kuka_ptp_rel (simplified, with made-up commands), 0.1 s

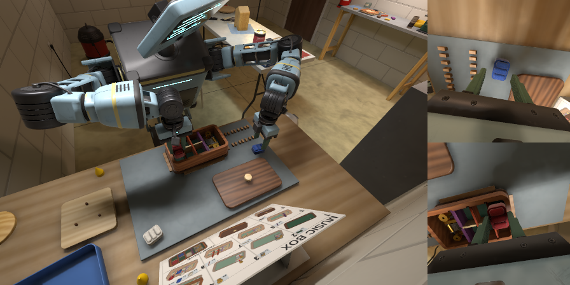R joints 146 28 -101 112 -69 83 81, 427 -84 121, -1 -1 -100, -1 -100 1, 37. L joints 147 47 -116 107 105 -80 137, 499 253 72, 0 1 -100, 99 -12 0, 54. Torso joints 361. Base. Camera 880 -180 681, -57 31 -76, 45 89 3

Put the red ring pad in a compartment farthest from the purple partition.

R: PTP_REL {A1 -0.24, A2 -0.08, A3 -0.15, A4 0.04, A5 -0.29, A6 -0.22, A7 0.08}
R: GRIP(32.6)
